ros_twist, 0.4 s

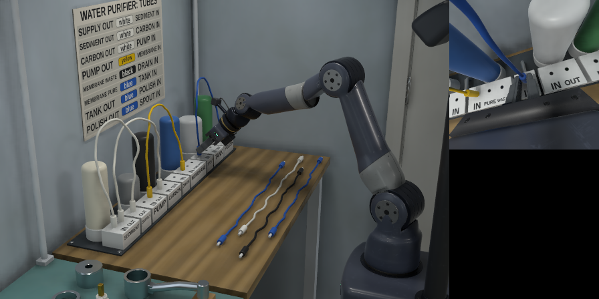R 688 -161 879, 71 -1 -70, 0 -100 1, 14. Base. Camera -53 1498 1526, 35 -87 -34, -93 -37 0

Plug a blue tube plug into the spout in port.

twist: {linear: {x: 0.000, y: 0.000, z: -0.019}, angular: {x: 0.00, y: 0.00, z: 0.00}}
gripper: {position: 0.000}
cmd_vel: {linear: {x: 0.000, y: 0.000}, angular: {z: 0.000}}
